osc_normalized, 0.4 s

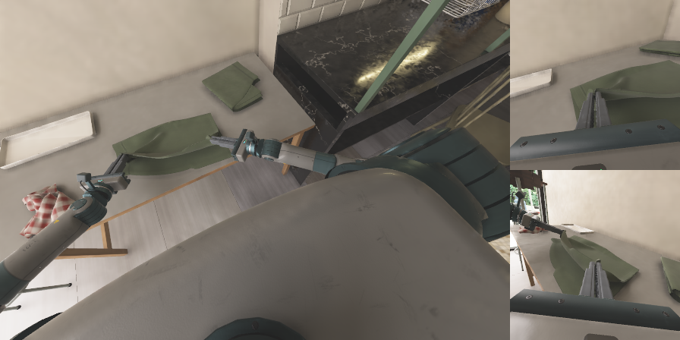R 564 -70 80, 72 66 -22, 68 -73 0, 4. L 665 301 65, 88 -29 -37, -32 -95 0, 6. Base. Head -28 65. Camera 108 -27 686, 37 -20 -91, -46 -89 0

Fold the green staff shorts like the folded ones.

[-0.013, 0.002, -0.011, -0.008, 0.002, 0.000, 0.92, -0.006, 0.001, -0.004, 0.005, 0.006, 0.001, 0.90, 0.000, 0.000, 0.000, 0.000, 0.000]
